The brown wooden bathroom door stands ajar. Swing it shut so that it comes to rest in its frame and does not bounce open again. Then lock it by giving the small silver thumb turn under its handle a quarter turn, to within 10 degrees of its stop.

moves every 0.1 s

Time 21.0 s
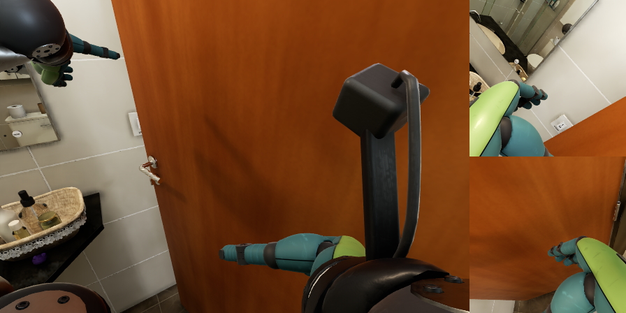C530 R513555289448561559585538536096t515488623i521606624m504606625r487607622l472604602e591493221 L428511368520530593598484485096t515512623i521394624m504394625r487393622l472396602e380529277

Lr500501500
L500504502500501500500t500494501i500506501m500506500r500506500l500504502
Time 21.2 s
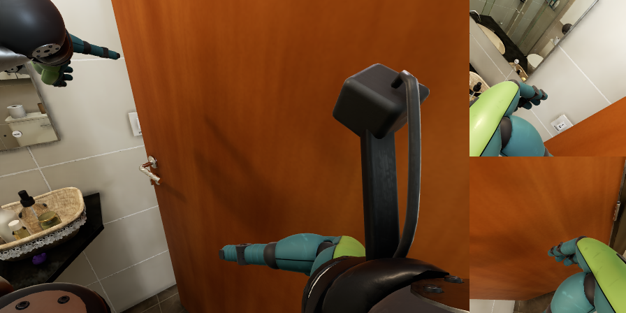C530 R513555289448561559585538536096t515488623i521606624m504606625r487607622l472604602e591493221 L428512368520530593597484484096t515512623i521395624m504394625r487394622l472396602e380529277

L500510505499502501500t500489501i500511501m500512500r500512500l500509504
L500517509498505502500t500489501i500512501m500512500r500512500
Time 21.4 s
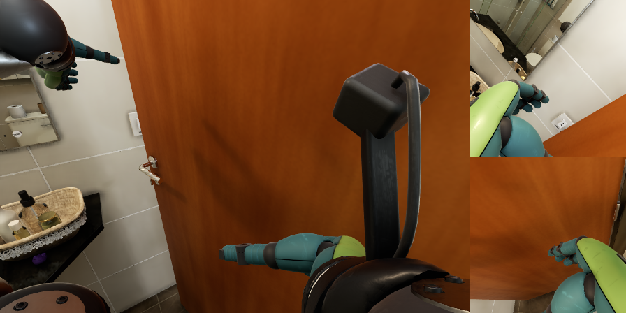C530 R513555289448561559585538536096t515488623i521606624m504606625r487607622l472604602e591493221 L428515370522531593597485482085t515504624i521404626m504403625r487402622l472402605e379530277

L500525513497507503500t500488500i500512500m500512500r500512500
L499533517497508504500t500496500i500501500m500501500r500506500l501505503
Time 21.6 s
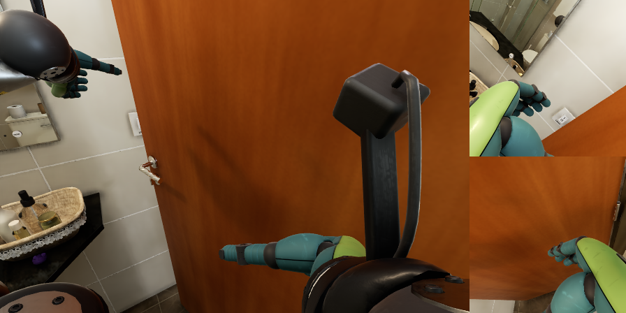C530 R513555289448561559585538536096t515488623i521606624m504606625r487607622l472604602e592493221 L428521373526533591596487477072t515497624i521410626m504409625r488409622l472405606e378532276

L499541520496510505500t500485500i500506500m500503500r500505500l501507503
L499544522496511505500t500496500i500503500m500504500
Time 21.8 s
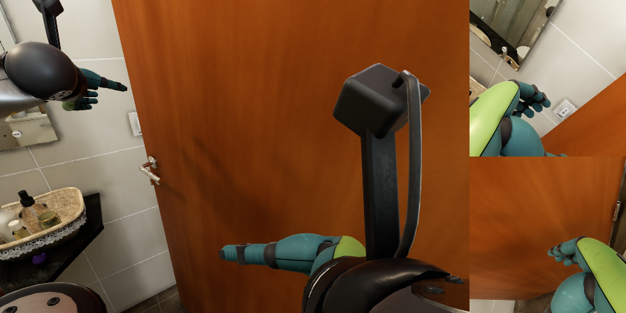C530 R513555289448561559585538536096t515488623i521606624m504606625r487607622l472604602e591493221 L428530377532537587595490469066t515491625i521412626m504409625r488412622l473409609e377536275

L499546523496512505500t500491500i500505500m500504500l500503501
L499546523495512506500t501481497i500511499m500508499
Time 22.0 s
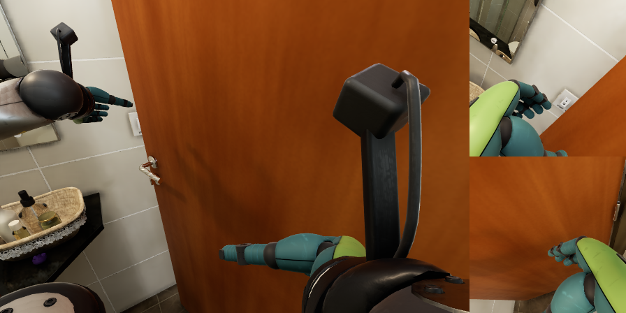C530 R513555289448561559585538536096t515488623i521606624m504606625r487607622l472604602e591493221 L429541382539541583592492461059t515488625i521414626m504412625r488412622l473411609e376538273

L499546523495512506500t500503500i500500499m500501500
L499546523495512505500i500497500
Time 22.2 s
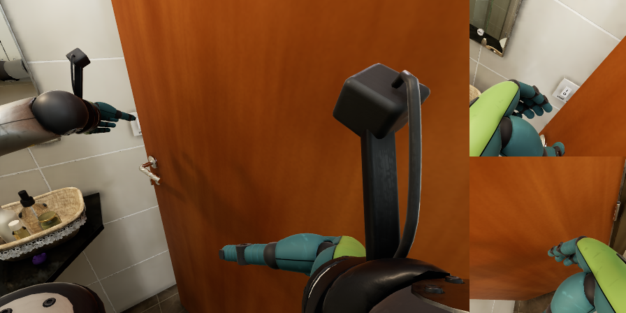C530 R513555289448561559585538536096t515488623i521606624m504606625r487607622l472604602e591493221 L429551387545545577588494453053t515484624i521417625m504415625r488413622l473411609e376539273

L499546524495512505500
L500545524496511506500
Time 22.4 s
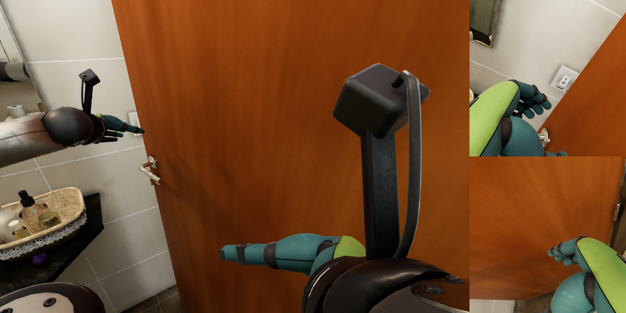C530 R513555289448561559585538536096t515488623i521606624m504606625r487607622l472604602e591493221 L429561392550550571583496445063t515492625i521414625m504413625r488413622l473411609e376540275

L500543522496510505500e501506515
L501538520496510505500
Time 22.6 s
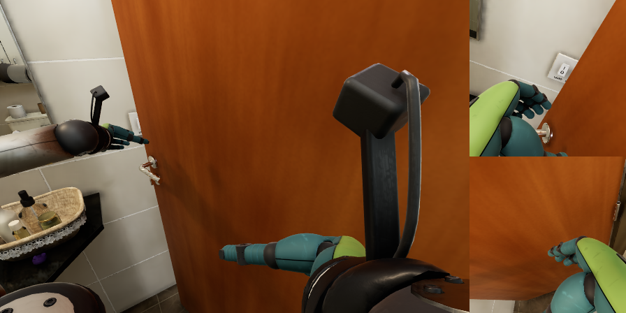C530 R513555289448561559585538536096t515488623i521606624m504606625r487607622l472604602e591493221 L429570397553554566579497439064t515492625i521414625m504413625r488413622l473411609e376541278

L502529519496509504500
L506521519497506503500
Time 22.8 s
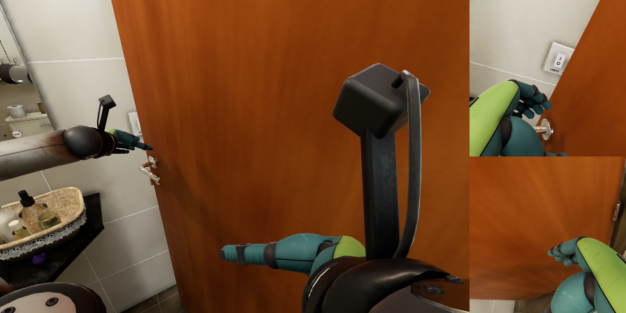C530 R513555289448561559585538536096t515488623i521606624m504606625r487607622l472604602e592493221 L430575400555556562575497434064t515492625i521414625m504413625r488413622l473411609e377541282

L511513520
L515507521
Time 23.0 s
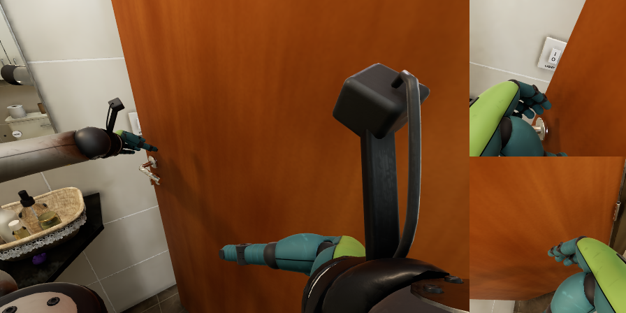C530 R513555289448561559585538536096t515488623i521606624m504606625r487607622l472604602e591493221 L433579405556557560574498433064t515492625i521414625m504413625r488413622l473411609e378542287

L518503522500500500500
L520500524500502500500
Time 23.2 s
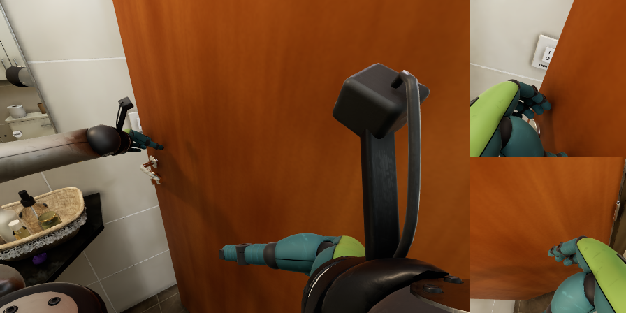C530 R513555289448561559585538536096t515488623i521606624m504606625r487607622l472604602e592493221 L437579410556558560574498433063t515492625i519415625m504413625r488413622l473411609e380544293

L526500528501505500500
L529500532501506501500i502499500
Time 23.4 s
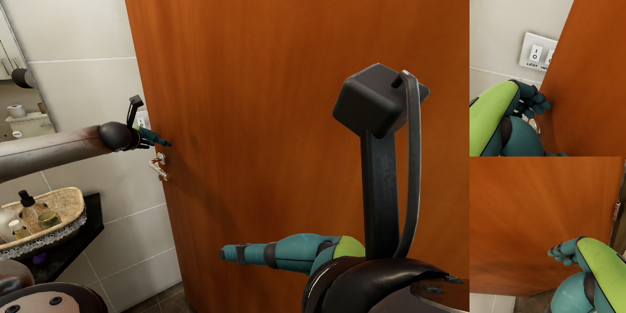C530 R513555289448561559585538536096t515488623i521606624m504606625r487607622l472604602e591493221 L441579414557557558572498431064t515492625i520414625m504413625r488413622l473411609e382546299

L531500532501506501500i502499500
L531500531501505500500
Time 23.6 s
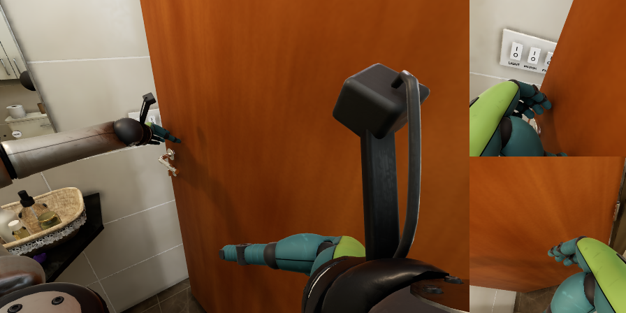C530 R513555289448561559585538536096t515488623i521606624m504606625r487607622l472604602e591493221 L449579423560558555568499427064t515493625i521413625m504413625r488413622l473411609e386548307

L530500530501505500500
L531500530501505501500i499500500
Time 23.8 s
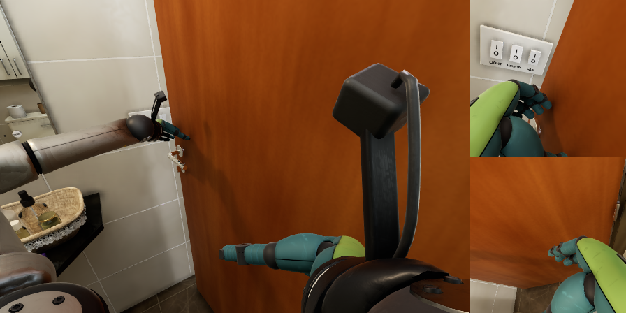C530 R513555289448561559585538536096t515488623i521606624m504606625r487607622l472604602e591493221 L456579429562557553565500424064t515493625i522413625m504413625r488413622l473411609e391552314

L532500529501505501500i499500500
L533500528501505500500
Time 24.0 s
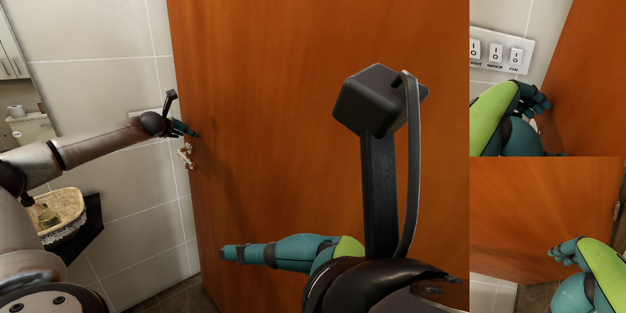C530 R513555289448561559585538536096t515488623i521606624m504606625r487607622l472604602e591493221 L462579434563557552563501422064t515493625i521413625m504413625r488413622l473411609e396555321

L534500527501505500500
L532500524500504501500
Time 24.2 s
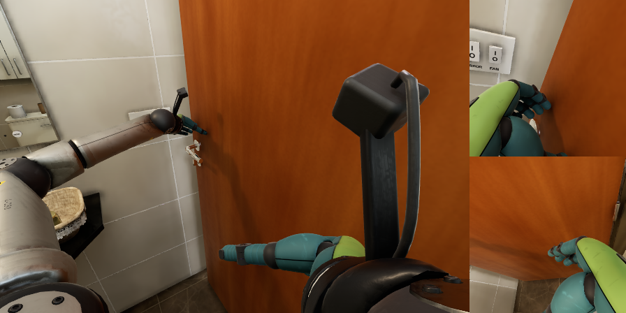C530 R513555289448561559585538536096t515488623i521606624m504606625r487607622l472604602e591493221 L469579440565557549560501420064t515493625i520413625m504413625r488413622l473411609e402559327

L529501521500504501500i501500500
L523500517501503500500
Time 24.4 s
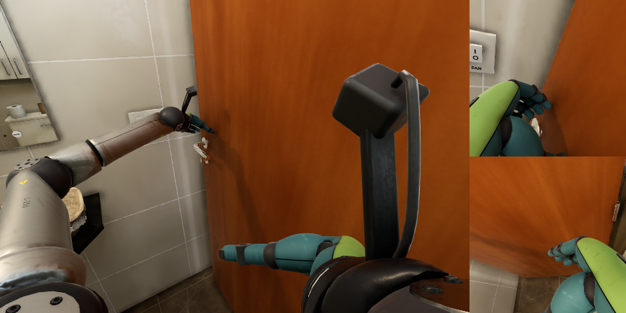C530 R513555289448561559585538536096t515488623i521606624m504606625r487607622l472604602e591493221 L477579446567558547556501417064t515493625i521413625m504413625r488413622l473411609e408562332

L516500512501502500500e515502510
L508499506
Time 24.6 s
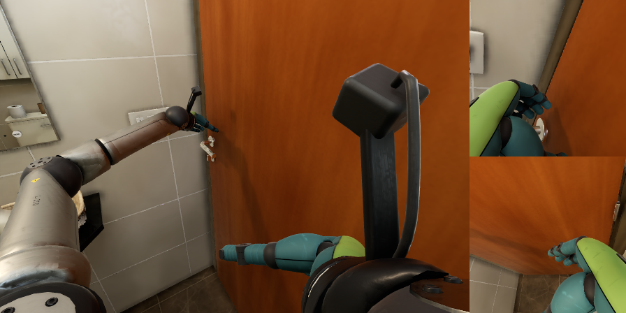C530 R513555289448561559585538536096t515488623i521606624m504606625r487607622l472604602e591493221 L479579448567558546556502417064t515493625i521413625m504413625r488413622l473411609e412563335

L503499502
L500501500500500500500
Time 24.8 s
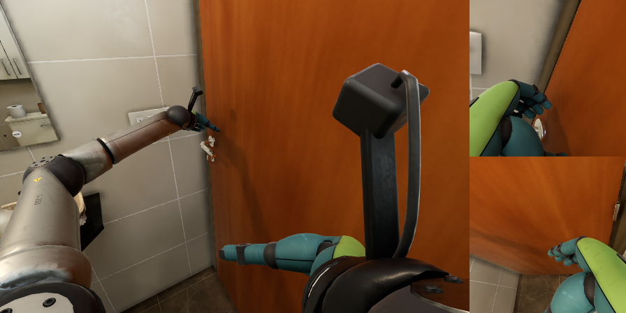C530 R513555289448561559585538536096t515488623i521606624m504606625r487607622l472604602e591493221 L480579448567558546555502417064t515493625i521413625m504413625r488413622l473411609e413563336

hold
hold
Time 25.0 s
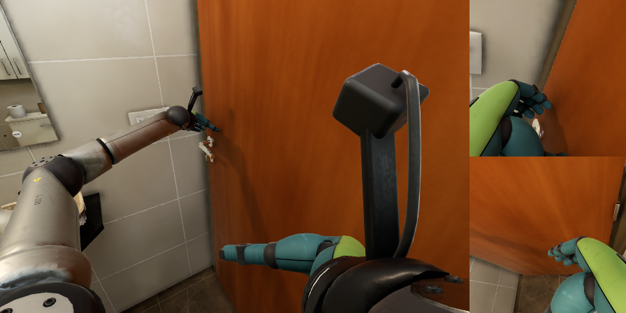C530 R513555289448561559585538536096t515488623i521606624m504606625r487607622l472604602e591493221 L480579448567558546555502417064t515493625i521413625m504413625r488413622l473411609e413563335

hold
L504500502
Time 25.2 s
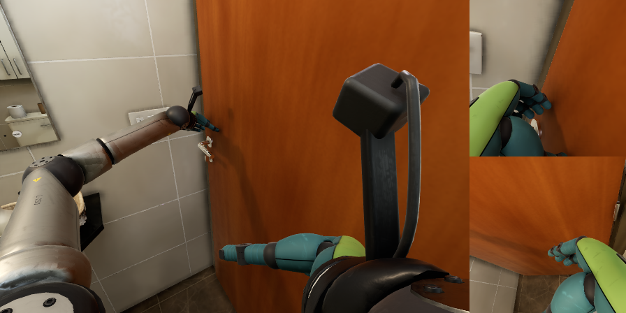C530 R513555289448561559585538536096t515488623i521606624m504606625r487607622l472604602e591493221 L480579448567558546555502417064t515493625i521413625m504413625r488413622l473411609e412563335

L508500505
L512500506
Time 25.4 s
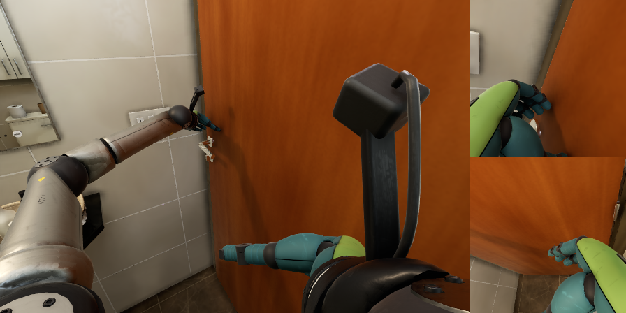C530 R513555289448561559585538536096t515488623i521606624m504606625r487607622l472604602e592493221 L482579449567557546556502417064t515493625i521414625m504413625r488413622l473411609e414563336

L513500507
L513501507t501500500
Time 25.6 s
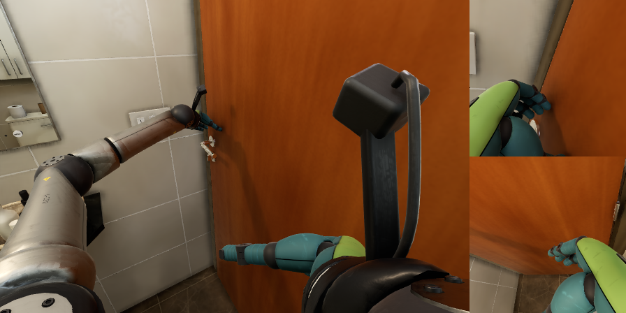C530 R513555289448561559585538536096t515488623i521606624m504606625r487607622l472604602e592493221 L483579451567558547556502417065t513494624i520415625m504413625r488413622l473411609e416564338

L516502508
L520502509t504498500
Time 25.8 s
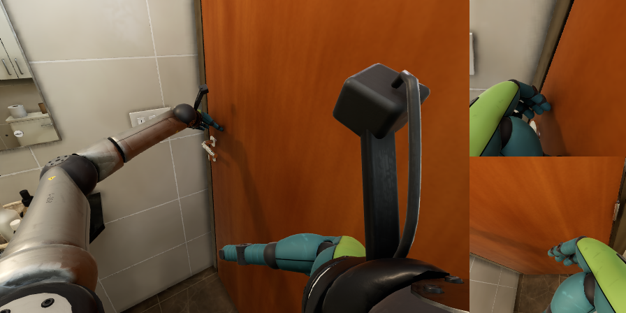C530 R513555289448561559585538536096t515488623i521606624m504606625r487607622l472604602e592493221 L485578452567558547556502417065t511494624i519416625m504413625r488413622l473411609e418564339

L520503508
L514502505t506498501i503497501
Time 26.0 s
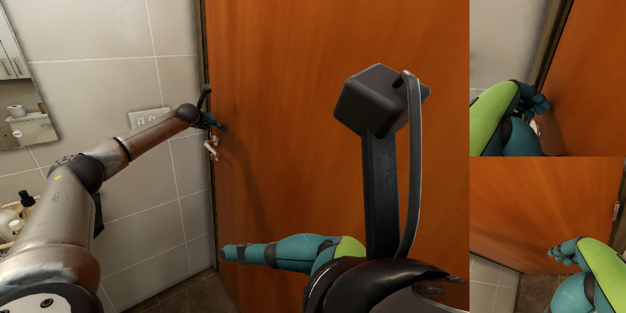C530 R513555289448561559585538536096t515488623i521606624m504606625r487607622l472604602e592493221 L487579453567558546556502417065t511493624i520414625m504413625r488413622l473411609e420564340

L510502503t507498501
Lt508498501
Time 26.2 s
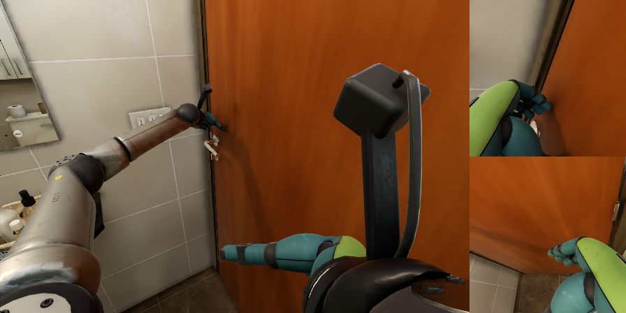C530 R513555289448561559585538536096t515488623i521606624m504606625r487607622l472604602e592493221 L487579453567558547556502417065t511494624i520415626m504413625r488413622l473411609e421564340

Lt509498501i504497500
L509502502t510498501i504496500
L503504498501502500500t511497501
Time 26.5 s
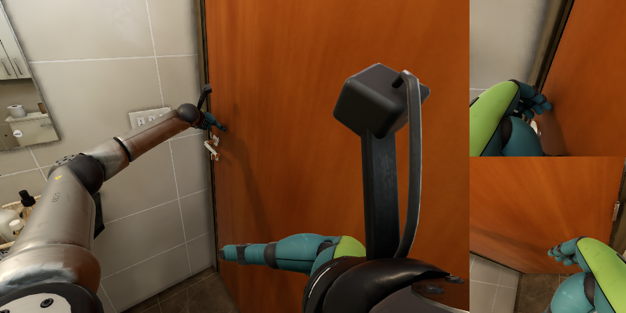C530 R513555289448561559585538536096t515488623i521606624m504606625r487607622l472604602e592493221 L487579453567558546556502417065t512494624i520415626m504413625r488413622l473411609e420564340

L494505492501504502500i504496500
L479507483501505504500t509499500
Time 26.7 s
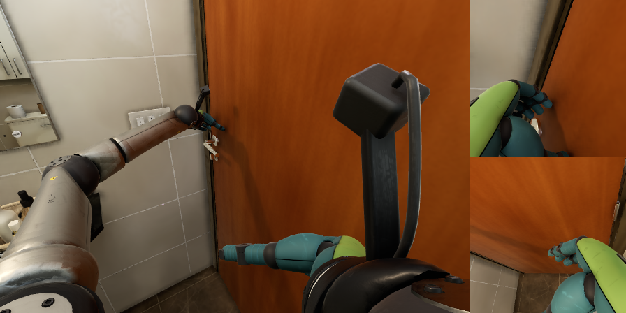C530 R513555289448561559585538536096t515488623i521606624m504606625r487607622l472604602e591493221 L485580451568558545553503415064t519491625i523412626m504413625r488413622l473411609e417564338

L465510475500506505500t501501500i499501500
L463517471500508506500t495502500i497502500
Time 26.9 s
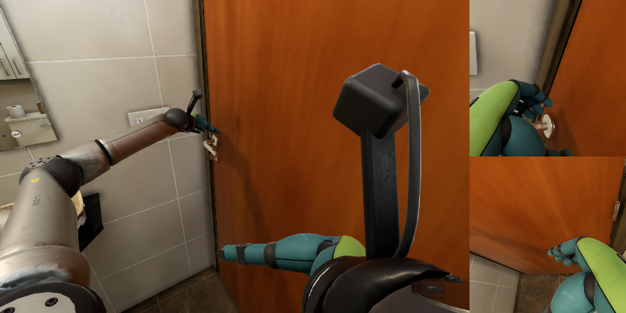C530 R513555289447561559585538536096t515488623i521606624m504606625r487607622l472604602e592493221 L478582445567561542549505413064t522491625i524411626m504413625r488413622l473411609e409562333

R500500500 L471525471501509507500t494502500
L483532474501512509500t495501500
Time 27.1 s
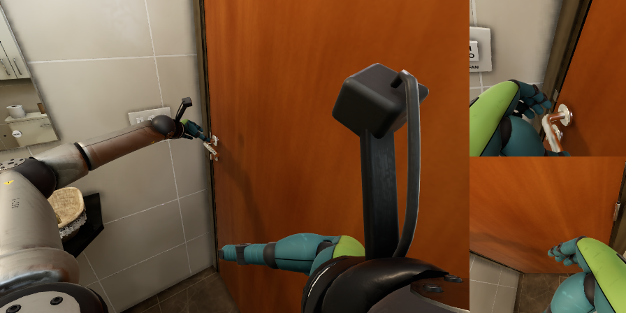C530 R513555289447561559585538536096t515488623i521606624m504606625r487607622l472604602e592493221 L471587439567564538543508410065t517493625i522413626m504413625r488413622l473411609e402559327

L492538477500514511500
L502543480500514510500
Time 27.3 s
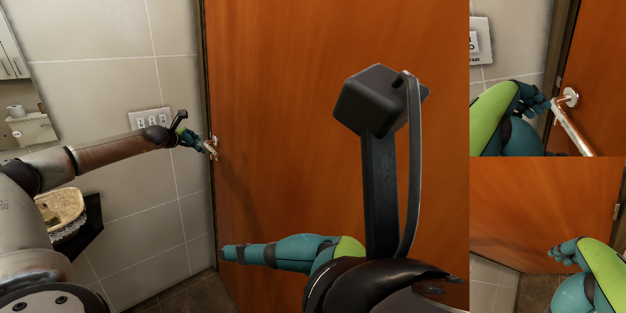C530 R513555289448561559585538536096t515488623i521606624m504606625r487607622l472604602e592493221 L469596433565569532533512406065t515493625i521413626m504413625r488413622l473411609e399558324

L507547481501514510500
L510544484501513511500
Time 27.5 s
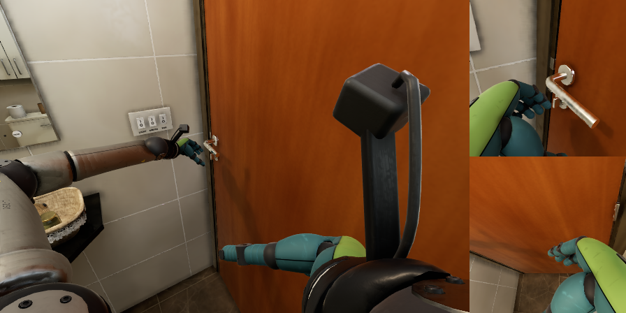C530 R513555289448561559585538536096t515488623i521606624m504606625r487607622l472604602e592493221 L471607429563574525522515403065t515493625i521413626m504413625r488413622l473411609e398558324

L510539488501513511500
L511535492500511508500
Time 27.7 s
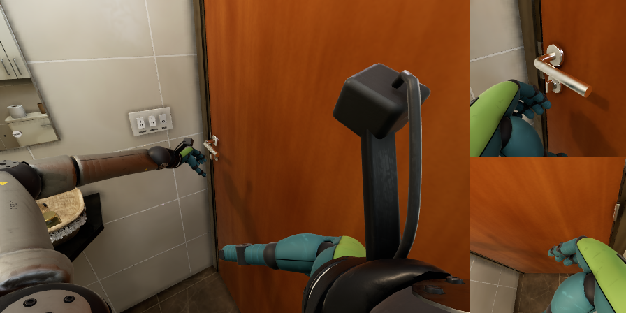C530 R513555289448561559585538536096t515488623i521606624m504606625r487607622l472604602e592493221 L472613426559578521513517402065t515493625i521413626m504413625r488413622l473411609e400559325

L511530496500508506500
L511524500500506505500
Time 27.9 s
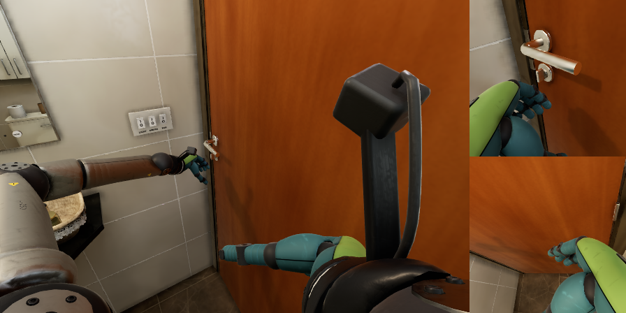C530 R513555289448561559585538536096t515488623i521606624m504606625r487607622l472604602e592493221 L475622425556581517504518402065t515493625i521413626m504413625r488413622l473411609e402562327

L510518503500505504500
L506510503500503502500
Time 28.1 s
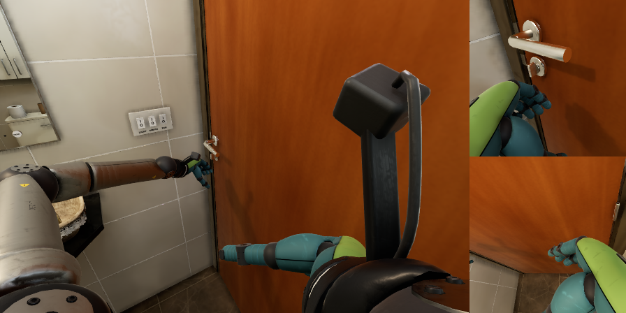C530 R513555289448561559585538536096t515488623i521606624m504606625r487607622l472604602e591493221 L477626425554583515500518402065t515493625i521413626m504413625r488413622l473411609e404564329

L502503501500501501500
hold
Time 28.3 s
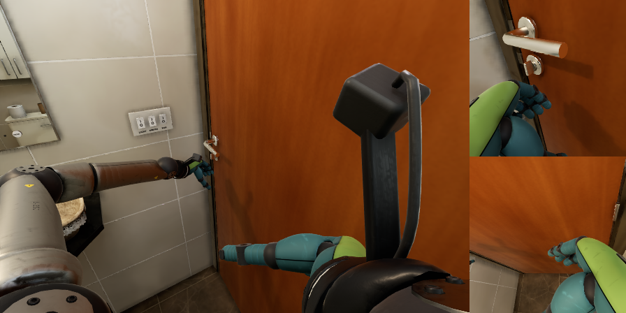C530 R513555289448561559585538536096t515488623i521606624m504606625r487607622l472604602e591493221 L478628425553583514498518402065t515493625i521413626m504413625r488413622l473411609e405564329

hold
hold
Lt510493501i501490499m500496501r500499500
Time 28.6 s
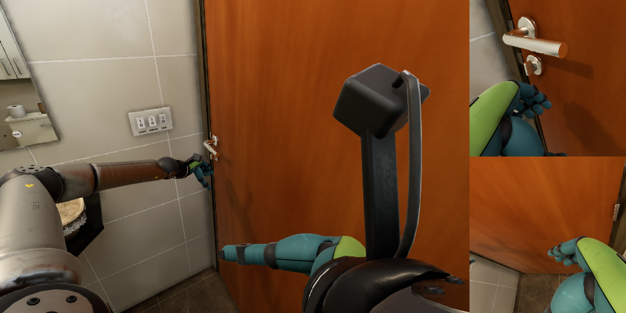C530 R513555289448561559585538536096t515488623i521606624m504606625r487607622l472604602e591493221 L478627425553583514498518402065t515493625i521413626m504413625r488413622l473411609e405564329

Lt539472495i505469491m500477501r499488500l498497499
Lt553447480i509455481m501452491r496470496l492486494
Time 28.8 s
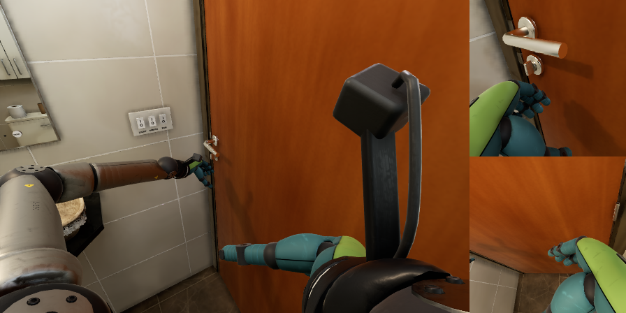C530 R513555289448561559585538536096t515488623i521606624m504606625r487607622l472604602e591493221 L478627425553583514498518402067t531484626i523400624m504405627r487409622l472410609e405564329

Lt538432464i511458474m501444478r492456485l484474484
Lt515446466i508474478m501460477r491456474l482472477
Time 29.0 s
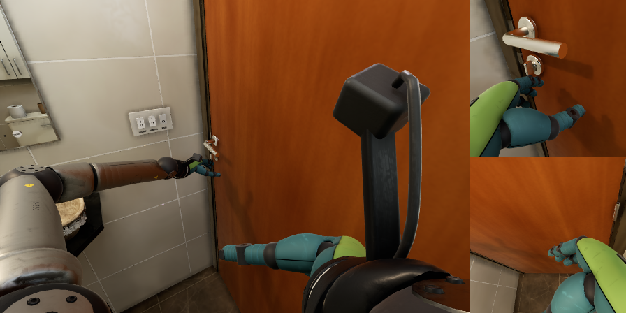C530 R513555289448561559585538536096t515488623i521606624m504606625r487607622l472604602e591493221 L478627425553583514498518402066t564455615i528374613m504376623r485390620l467401605e405564329

Lt500470480i504486485m501478481r494471477l487482482
Lt497490493m501491490r497486486
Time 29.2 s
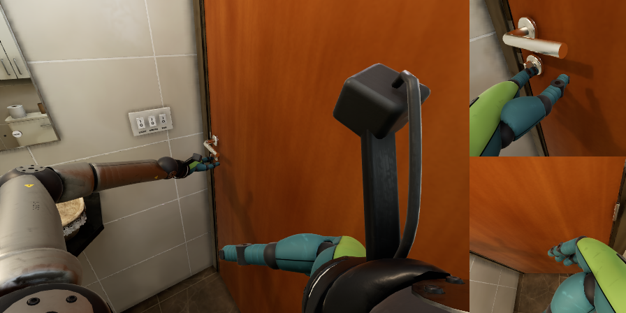C530 R513555289448561559585538536096t515488623i521606624m504606625r487607622l472604602e591493221 L478627425553583514498518402050t571416589i534356596m505347603r478356599l453380587e405564329

Lt497497498l498496494
L501500501t499498499l499498497
